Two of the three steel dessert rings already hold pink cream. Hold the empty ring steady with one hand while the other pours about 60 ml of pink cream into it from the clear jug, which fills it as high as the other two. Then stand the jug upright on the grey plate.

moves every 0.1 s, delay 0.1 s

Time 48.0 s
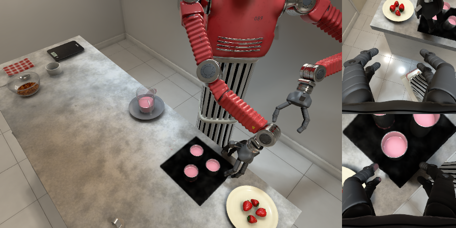C547 R563718383454589501503500600090t518447647i518553647m482552647r482447647e540642443 L626687413464575444416500554090t519553647i518447647m482447646r482553647e718632486

R500509501
R500511500
R500511501
R500509501
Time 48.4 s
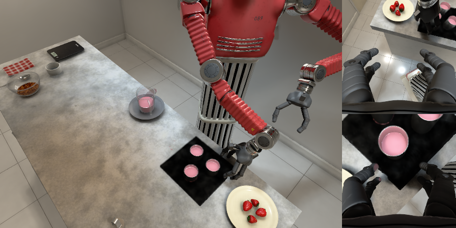C547 R563722383454589502503500600090t518447647i518553647m482552647r482447647e543642444 L626687413464575444416500553090t519553647i518447647m482447646r482553647e718632486

R500507501
R499505500
R495505501
R491505501
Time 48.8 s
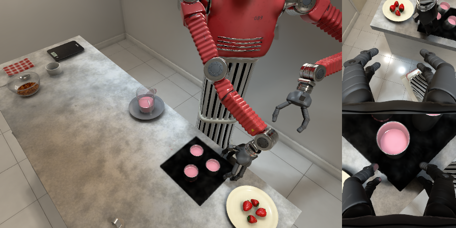C547 R563724383454589501503500600090t518447647i518553647m482554646r482448647e547641445 L626687413464575444416500554090t519553647i518447647m482447646r482553647e718632486

Rr500499500
hold
hold
R495504503m500498501
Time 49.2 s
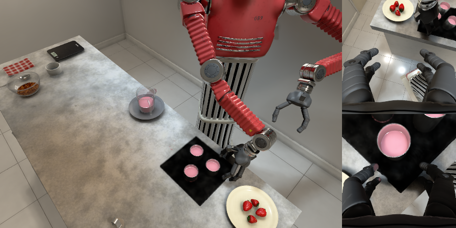C547 R562724382455589501503500600090t518447647i518553647m482554646r482447646e543643444 L626687413464575444416500554090t519553647i518447647m482447646r482553647e718632486

Rm500498501
Rm500498501
R495504502
R492504502m500497501r500501501
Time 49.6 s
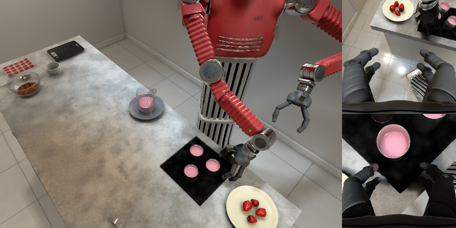C547 R561724383455589501503500600090t518447647i518553647m482554646r482446646e543643444 L626687413464575444416500554090t519553647i518447647m482447646r482553647e718632486

R487504502r500502501
R482504503
R480504505
R477505507r500503501
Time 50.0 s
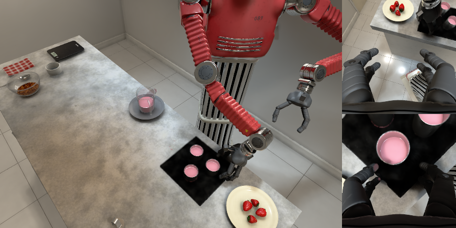C547 R558724383456590501503500600090t518447647i518553647m482556646r482445646e538645444 L626687413464575444416500554090t519553647i518447647m482447646r482553647e718632486

R476505507m500495502
R477505508m500495502r500505501
R479505507500501501500m500495502
R481505507m500495502r500506501
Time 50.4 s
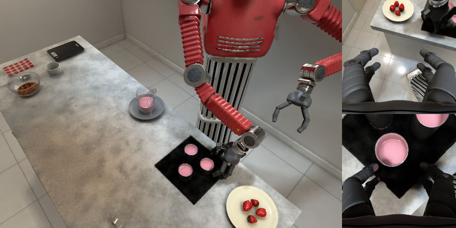C547 R551724385456590501503500600090t518447647i518553647m482554647r482444647e527648444 L626687413464575444416500554090t519553647i518447647m482447646r482553647e718632486

R482505507m500495501r500507501
R487505505m500494501r500508501
hold
Rr500509501
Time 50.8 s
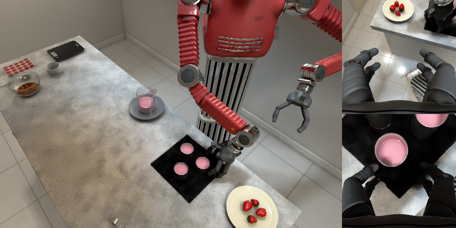C547 R547724386456590502503500600090t518447647i518553647m482554647r482444647e521650445 L626687413464575444416500554090t519553647i518447647m482447646r482553647e718632486

Rr500510500
hold
Rr500511500
Rm500493501
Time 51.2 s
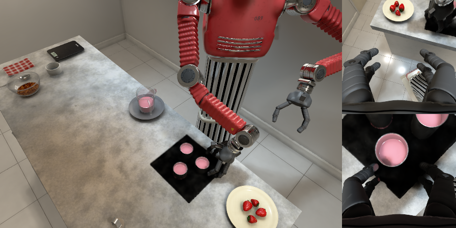C547 R546724386456590502503499600090t518447647i518553647m482555647r482445646e521650445 L626687413464575444416500553090t519553647i518447647m482447646r482553647e718632486

Rm500492501r500511501
Rr500511501
Rm500491501r500511501
hold
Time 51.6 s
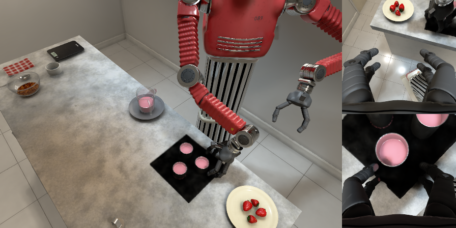C547 R546724386455589502503500600090t518447647i518553647m482555647r482445646e520650445 L626687413464575444416500554090t519553647i518447647m482447646r482553647e718632486

R492505504m500490501r500512502
R486505506
R480505508m500489501
R476505509r500513501
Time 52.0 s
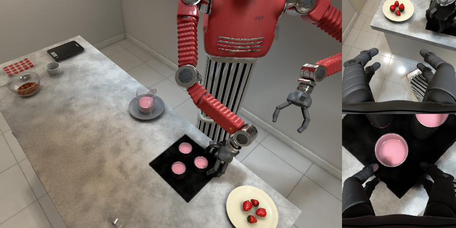C547 R544724387456590501503500600090t518447647i518553647m482554646r482445646e518651446 L626687413464575444416500554090t519553647i518447647m482447646r482553647e718632486

R474505510r500514501
R471505511r500515501
R469505512m500489501
R467505513r500516501
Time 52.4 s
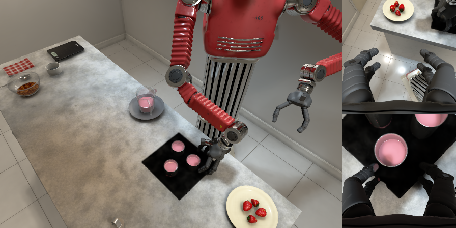C547 R535724390456590501503500600090t518447647i518553647m482554646r482444646e508653448 L626687413464575444416500554090t519553647i518447647m482447646r482553647e718632486

R464505514
R462505515r500517501
R458505517
R457505518m500489501r500518501
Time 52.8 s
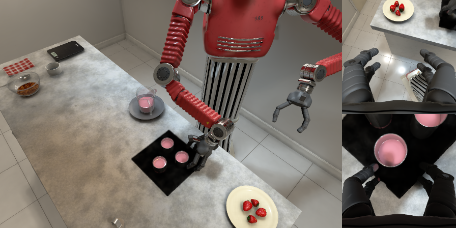C547 R522724395456590501503501600090t518447647i518553647m482554646r482444646e495654452 L626687413464575444416500554090t519553647i518447647m482447646r482553647e718632486

R455505518
R455505519r500519501
R455505519
R454505519
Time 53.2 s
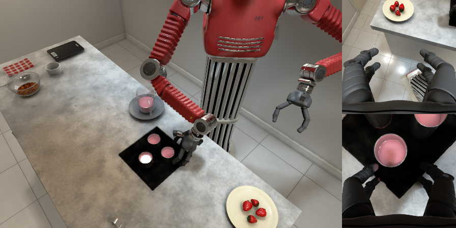C547 R506724401456590500503501600090t518447647i518553647m482554646r482445646e480653459 L626687413464575444416500554090t519553647i518447647m482447646r482553647e718632486

R455506520r500520500
R455506520m500488501
R455506521r500521500
R455505521
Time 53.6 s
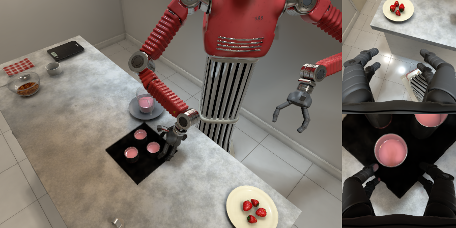C547 R489724407456590500503501600090t518447647i518553647m482554646r482445646e467650468 L626687413464575444416500554090t519553647i518447647m482447646r482553647e718632486

R455505521
R456506521m500487501
R456506521r500521500
R454506522
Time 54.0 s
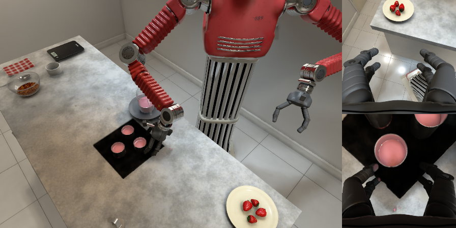C547 R473724414456590500503501600090t518447647i518553647m482554646r482446646e456645477 L626687413464575444416500554090t519553647i518447647m482447646r482553647e718632486

R455506523m500486501
R455506523
R457506523r500522501
R459506522
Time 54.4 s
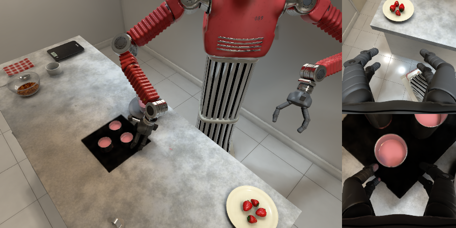C547 R456724422456590500503501600090t518447647i518553647m482554646r482446646e447639486 L626687413464575444416500554090t519553647i518447647m482447646r482553647e718632486

R462506521
R463506521m500485502
R466506520
R469506519r500523500
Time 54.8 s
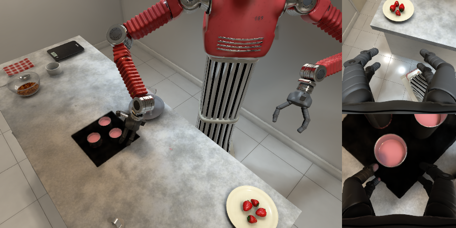C547 R443724428456590500503501600090t518447647i518553647m482554647r482445646e441632494 L626687413464575444416500554090t519553647i518447647m482447646r482553647e718632486

R472506517
R474506516m500486501r500524500
R477506515
R480506514
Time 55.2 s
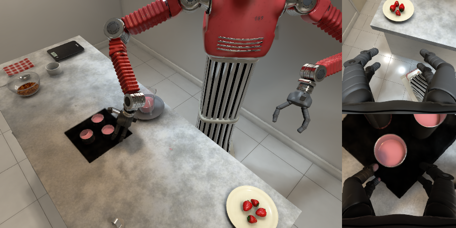C547 R433724433456590500503501600090t518447647i518553647m482553647r482446646e438628499 L626687413464575444416500554090t519553647i518447647m482447646r482553647e718632486

R481506513m500486500r500524500
R482506513
R489503510r500525500
R497499507m500486500
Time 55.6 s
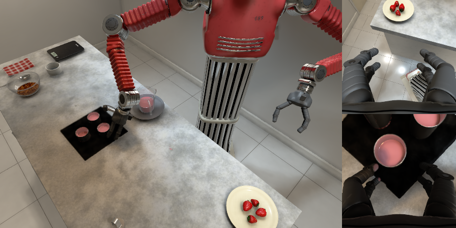C547 R427724437456590500503501600090t518447647i518553647m482552647r482446646e436625502 L626687413464575444416500554090t519553647i518447647m482447646r482553647e718632486

R505493505
R510486504m500492500
R513476501m500506500r500504500
R515466500m500511500r500484501
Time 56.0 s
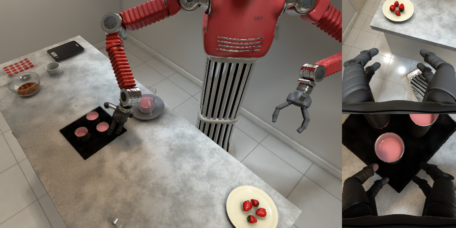C547 R430720438455589501503500600090t518447647i518553647m482540647r482469647e435623503 L626687413464575444416500553090t519553647i518447647m482447646r482553647e718633486

R517460500m500511500r500480500
R518457500m500507500r500483500
R516461500r500491499
R512467500
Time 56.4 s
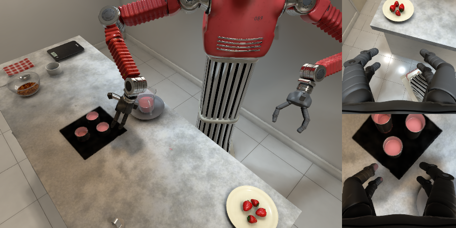C547 R437703438455589501503500600090t518447647i518553647m482552647r482450647e433616504 L626687413464575444416500553090t519553647i518447647m482447646r482553647e718632486

R507480500
R503492500
hold
hold
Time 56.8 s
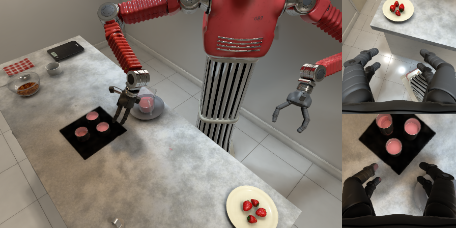C547 R440696438455589502503500600090t518447647i518553647m482552647r482447647e433613505 L626687413464575444416500554090t519553647i518447647m482447646r482553647e718632486

hold
hold
hold
hold
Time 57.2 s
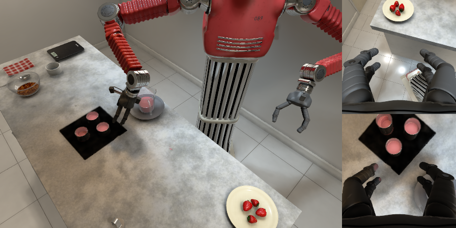C547 R440696438455589502503500600090t518447647i518553647m482552647r482447647e433613505 L626687413464575444416500554090t519553647i518447647m482447646r482553647e718632486

hold
hold
hold
hold
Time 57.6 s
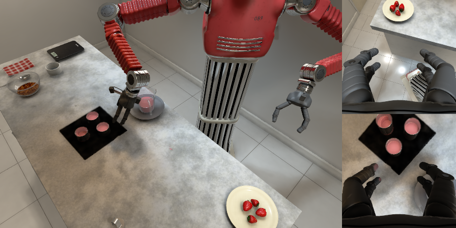C547 R440696438455589502503500600090t518447647i518553647m482552647r482447647e433614505 L626687413464575444416500554090t519553647i518447647m482447646r482553647e718632486

hold
hold
hold
hold
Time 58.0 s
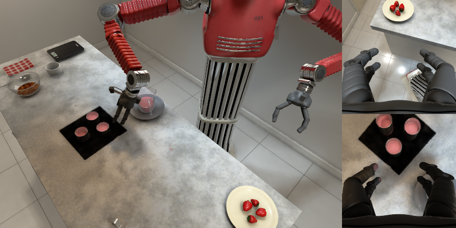C547 R440697438455589502503500600090t518447647i518553647m482552647r482447647e433614505 L626687413464575444416500554090t519553647i518447647m482447646r482553647e718632486

hold
hold
hold
hold
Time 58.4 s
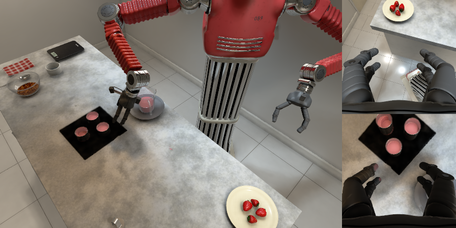C547 R440697438455589502503500600090t518447647i518553647m482552647r482447647e433614505 L626687413464575444416500554090t519553647i518447647m482447646r482553647e718632486

done
